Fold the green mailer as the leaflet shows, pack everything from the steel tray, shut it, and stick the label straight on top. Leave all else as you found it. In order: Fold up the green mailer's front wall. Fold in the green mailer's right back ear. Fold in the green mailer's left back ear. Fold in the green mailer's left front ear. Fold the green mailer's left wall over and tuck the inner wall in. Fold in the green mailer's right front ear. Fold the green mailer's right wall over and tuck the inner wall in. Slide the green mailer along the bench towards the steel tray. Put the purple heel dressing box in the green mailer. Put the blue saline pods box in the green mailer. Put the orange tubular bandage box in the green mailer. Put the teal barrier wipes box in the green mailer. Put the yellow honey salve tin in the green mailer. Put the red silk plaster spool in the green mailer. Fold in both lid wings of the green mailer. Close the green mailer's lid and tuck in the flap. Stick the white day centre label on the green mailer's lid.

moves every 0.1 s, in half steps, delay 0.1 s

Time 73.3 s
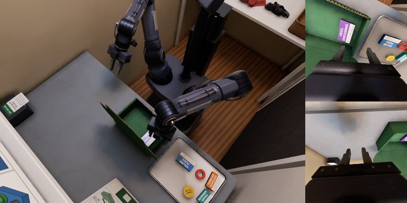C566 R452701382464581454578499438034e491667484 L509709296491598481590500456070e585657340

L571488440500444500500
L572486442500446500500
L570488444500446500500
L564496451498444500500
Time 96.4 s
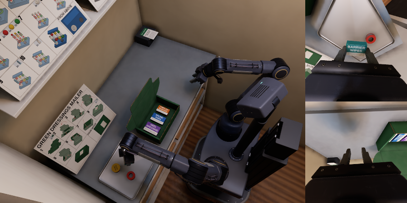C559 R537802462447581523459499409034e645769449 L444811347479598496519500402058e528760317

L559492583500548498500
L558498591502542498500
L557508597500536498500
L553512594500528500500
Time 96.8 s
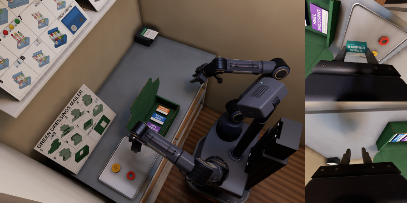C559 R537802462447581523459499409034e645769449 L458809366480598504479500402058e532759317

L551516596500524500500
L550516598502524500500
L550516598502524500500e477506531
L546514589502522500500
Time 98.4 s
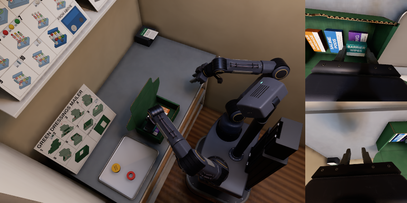C559 R537802462447581523459499409034e645769449 L474829399482598510451500413058e525760327

L500506498
hold
hold
hold
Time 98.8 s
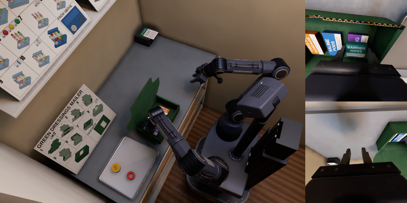C559 R537802462447581523459499409034e645769449 L474832399482598510451500413066e525760327

L502490498
L502458500
L500422498
L496406489
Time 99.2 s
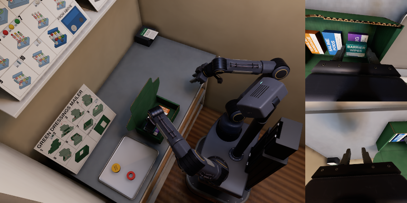C559 R537802462447581523459499409034e645769449 L474829399482598510451499413066e525760327

L490414476500500500503
L476442447
L463468421500500500504
L454482403
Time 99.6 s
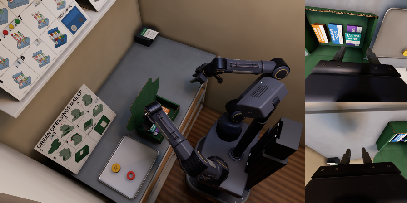C559 R537802463447581523459499409034e645769449 L472812394482598510451500413066e528759324

L453486405
L453486405500502500500
L451490408
L442494411
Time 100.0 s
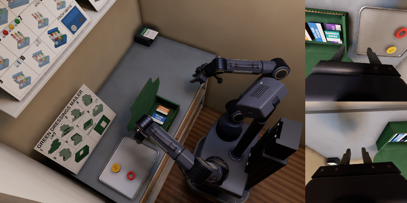C559 R537802462447581523459499409034e645769449 L463809377482598510451500413070e531759317

L435502414500500500503
L430510425
L422518432
L419524442500502502500
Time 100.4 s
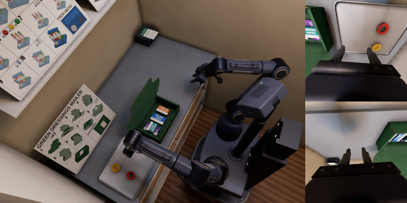C559 R537802462447581523459499409034e645769449 L448809356482598511450500413072e528760315

L414528443
L414530447
L421528454500502500500
L450518469
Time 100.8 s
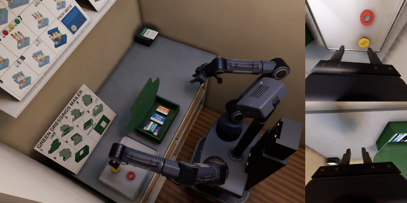C559 R537802462447581523459499409034e645769449 L431815344482598511449500414073e516766317

L482508487
hold
L502496500
hold
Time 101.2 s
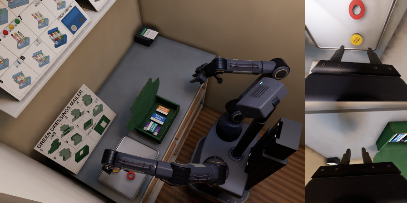C559 R537802462447581523459499409034e645769449 L424818340483598511448500414073e511770317

hold
L502520500500500500495
L500544500500500500490
L498556500
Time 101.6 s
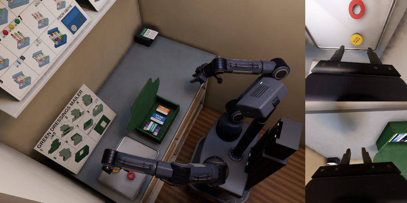C559 R537802462447581523459499409034e645769449 L424819341482598511448500414073e511770317

L498554500
L500542500
L500534500
L502528500
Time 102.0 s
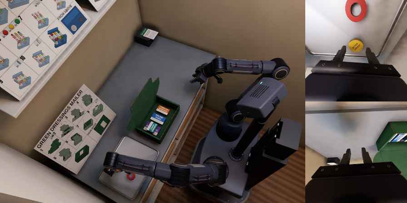C559 R537802462447581523459499409034e645769449 L423830341483598511448500414063e510771316

L502526500
L502514500
hold
hold
